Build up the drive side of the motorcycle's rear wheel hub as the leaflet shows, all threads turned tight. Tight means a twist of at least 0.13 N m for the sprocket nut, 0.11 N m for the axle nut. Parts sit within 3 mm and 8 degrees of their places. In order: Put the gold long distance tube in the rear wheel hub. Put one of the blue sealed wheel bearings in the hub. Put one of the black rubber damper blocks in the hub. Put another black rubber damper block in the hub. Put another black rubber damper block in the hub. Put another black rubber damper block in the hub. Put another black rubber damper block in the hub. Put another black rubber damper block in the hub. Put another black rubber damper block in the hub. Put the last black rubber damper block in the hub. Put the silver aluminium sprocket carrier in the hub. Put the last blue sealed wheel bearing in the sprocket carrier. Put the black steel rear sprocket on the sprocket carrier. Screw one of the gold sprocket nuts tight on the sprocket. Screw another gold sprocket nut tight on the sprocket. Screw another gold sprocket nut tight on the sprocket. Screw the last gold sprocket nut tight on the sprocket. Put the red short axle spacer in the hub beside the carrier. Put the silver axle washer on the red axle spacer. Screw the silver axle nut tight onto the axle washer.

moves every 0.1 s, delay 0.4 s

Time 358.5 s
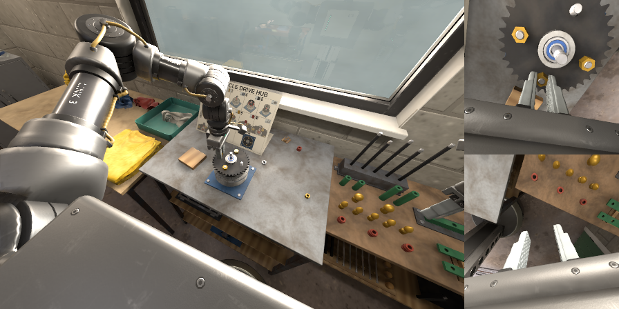C548 R619590284500600500598500518039e644508230 L488620356500600500450500413016e433525352 E522549

L500500498500561500500
L499500498500561500500e503493498
L499500498500560500500
L499500498500561500500
L499500498500561500500
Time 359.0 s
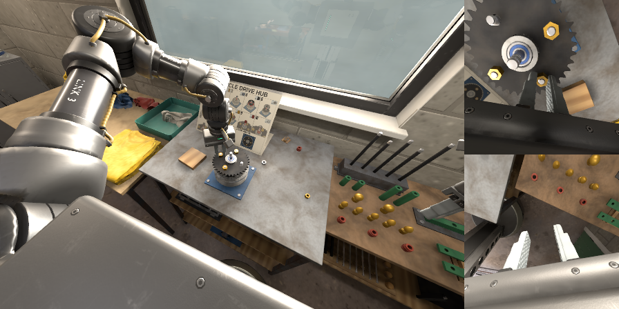C549 R619590284500600500598500518039e644508230 L488621356500600500400500498016e434522351 E522549

L499500498500561500500e500501500
L499500498500561501500
L498500498500560501500
L498500498500561500500
L498500498500559500500e498503501
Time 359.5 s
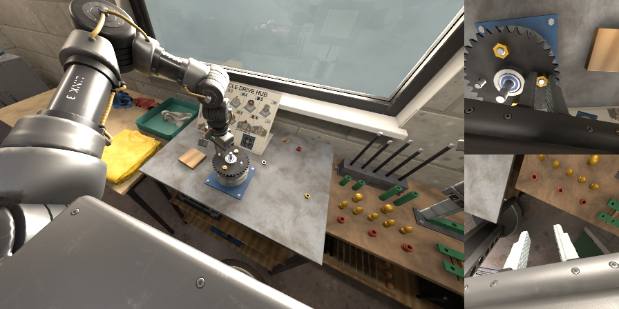C548 R619591284500600500598500518039e644508230 L489621356500600500447500585016e435520350 E522549

L498500498500546500500
L498500499500533500500
L498500499500523501500
L498500499500520501500
L498500499500513501500
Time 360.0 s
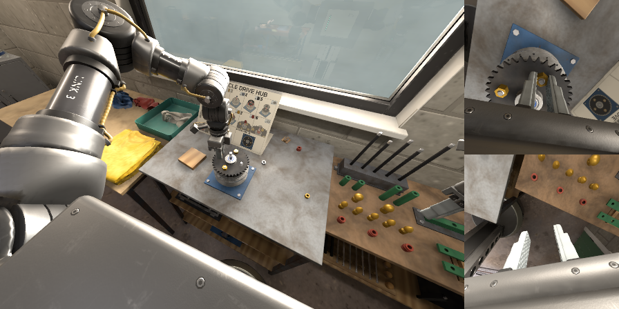C548 R619591284500600500598500518039e644508230 L488621356500600500544500590016e435520350 E522549

L498500499500506500500
hold
hold
L499500500
hold
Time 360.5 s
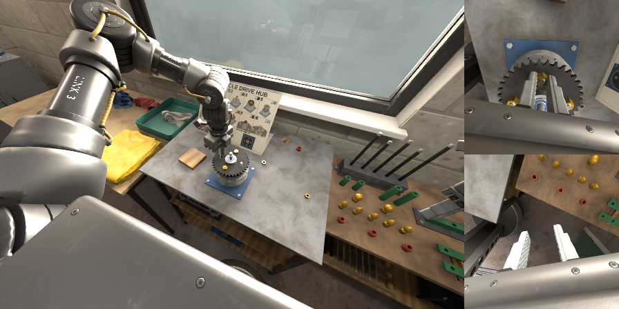C548 R619591284500600500598500518039e644508230 L488621356500600500563500578016e435520350 E522549

hold
hold
L500500500
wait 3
L500500500500500500510
L500500500500500500506
hold
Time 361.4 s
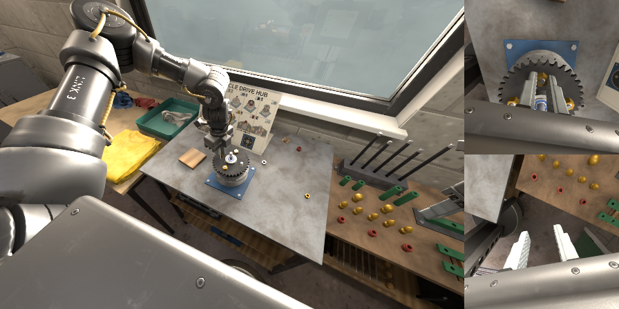C548 R619591284500600500598500518039e644508230 L489621356500600500563500578016e436520351 E522549

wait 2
L499494499
L499485499500500500509
L503473498500494500500
L509462497500483500500
L522465494500471500500
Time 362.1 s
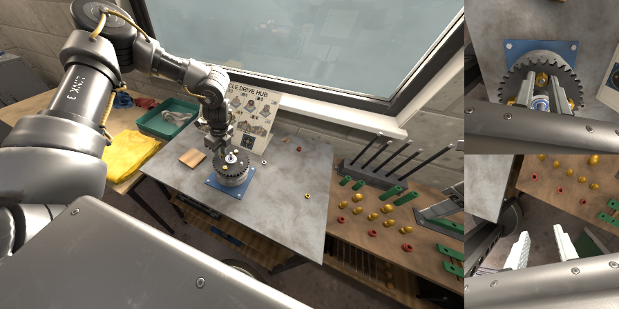C548 R619591284500600500598500518039e644508230 L489620356500600500563500578022e435520350 E522549

L537477490500463500500
L548493488500459501500
L552503487500456501500e550505500
L551509487500457500500e549509499
L548511487500460499500
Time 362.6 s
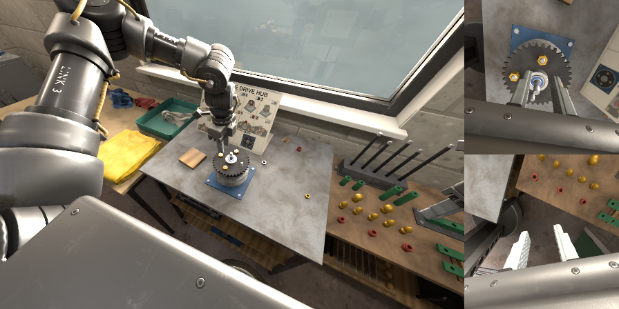C548 R620591285500600500598500518039e645508230 L496606354500600500534499594031e440512348 E522549

L539513489500468499500
L527514493500477500500
L514511496500488500500
L506506498
hold
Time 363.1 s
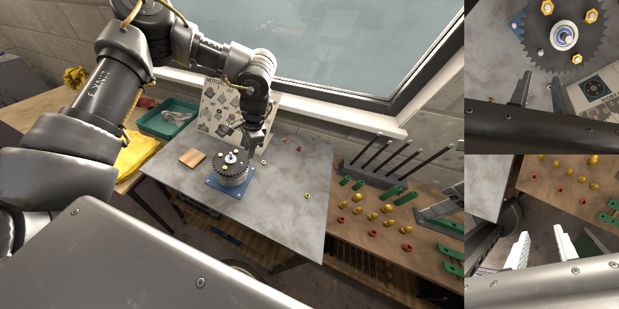C548 R619591285500600500598500518039e644508230 L520610347500600500467500595031e463517347 E522549

hold
hold
hold
hold
L500501501
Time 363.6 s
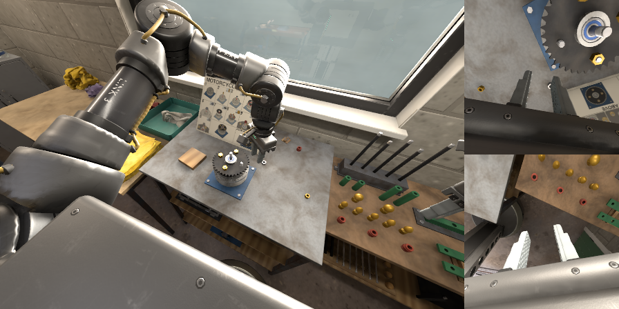C548 R619591285500600500598500518039e645508230 L524613346500600500457500591031e467520347 E522549

hold
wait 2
B500500498
B500500488
B500500470
R501500499 B500500453
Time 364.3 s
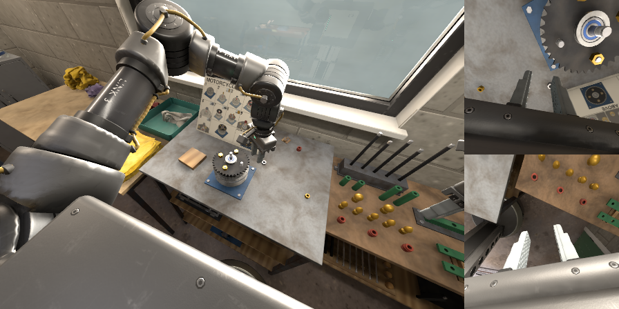C548 R619591284500600500598500518039e644508230 L524613346500600500458500591031e467520347 E522549

R502500497 B500500447
L503499498 B500500452
R500500499 B500500467
L498500501 B500500486
R497499503 L495501502
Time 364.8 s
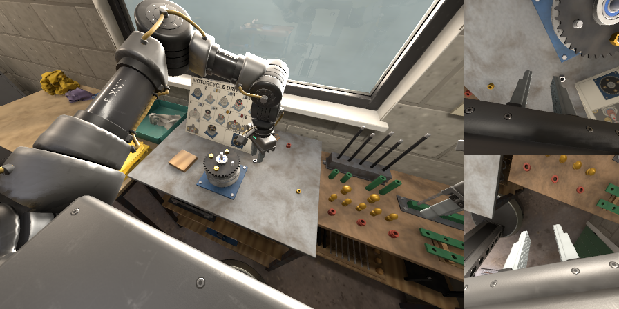C548 R620591284500600500598500518039e644508230 L524613346500600500458500591031e467520347 E522549

R497499503
hold
hold
hold
hold
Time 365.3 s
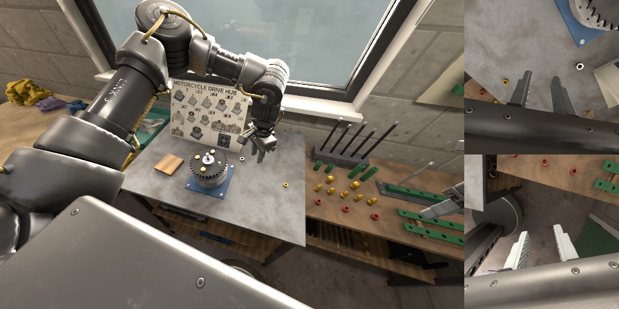C549 R620590284500600500598500518039e645508230 L524613346500600500458500591031e467520347 E522549

hold
L507502498500497500500
L516505495500491500500
L528514492500478500500
L535523490500465500500
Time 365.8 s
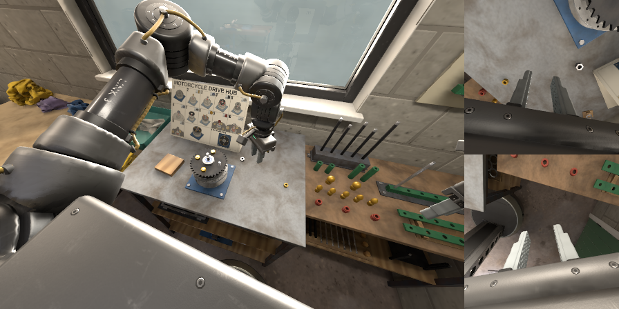C548 R619591284500600500598500518039e644508230 L524613346500600500458500591031e467520347 E522549

L539529489500456500500
L537529490500454500500
L534529491501453500500
L535529490501452499500e535526485
L534530490501454499500e536524481
